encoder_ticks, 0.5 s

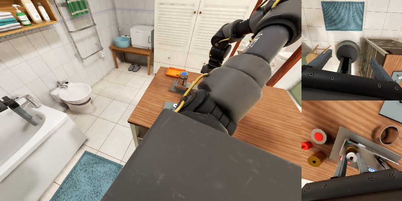R joints 33 127 -79 96 -48 26 -63, 87 -757 100, -1 0 -100, 70 71 0, 29. L joints 151 -6 -135 100 -26 51 -158, 457 9 285, 0 0 -100, 0 -100 0, 110. Torso joints 706. Base. Head -59 46. Camera 92 -70 544, 36 -60 -72, -86 -52 0
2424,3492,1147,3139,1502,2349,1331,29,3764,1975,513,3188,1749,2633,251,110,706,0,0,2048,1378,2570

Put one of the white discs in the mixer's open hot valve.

2434,3482,1132,3140,1513,2334,1334,0,3764,1975,513,3188,1749,2633,251,110,706,0,0,2048,1378,2570
